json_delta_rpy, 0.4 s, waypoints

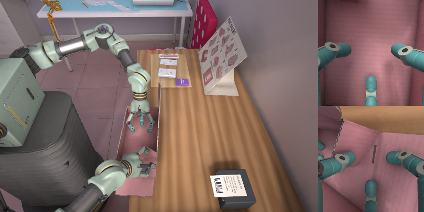R 545 -159 819, 38 57 -73, -41 -60 -69, 50, tips 0 -33 147, 29 17 147, -29 16 146. L 538 1 820, -2 -41 -91, -89 -41 20, 62, tips 0 40 146, 34 -20 146, -32 -18 146. Base. Camera 581 -545 1586, 5 66 -75, 100 -6 1

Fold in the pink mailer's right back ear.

{"right": {"position": {"x": -3.3, "y": -41.3, "z": 6.7}, "rotation": {"roll": -0.1, "pitch": 5.4, "yaw": 15.9}, "grip": 0.36, "thumb": {"thumb_x": 0.0, "thumb_y": -0.2, "thumb_z": -0.1}, "index": {"index_x": -0.5, "index_y": 0.2, "index_z": 0.1}, "middle": {"middle_x": 0.0, "middle_y": -0.1, "middle_z": 0.0}}, "left": {"position": {"x": -0.8, "y": 1.8, "z": -12.0}, "rotation": {"roll": -0.5, "pitch": 0.6, "yaw": 0.0}, "grip": 0.60, "thumb": {"thumb_x": 0.0, "thumb_y": 0.1, "thumb_z": 0.0}, "index": {"index_x": 0.1, "index_y": -0.1, "index_z": -0.1}, "middle": {"middle_x": -30.1, "middle_y": -20.0, "middle_z": 0.0}}, "base": {"forward": 0.1, "left": 0.0, "turn_left": 0.0}}
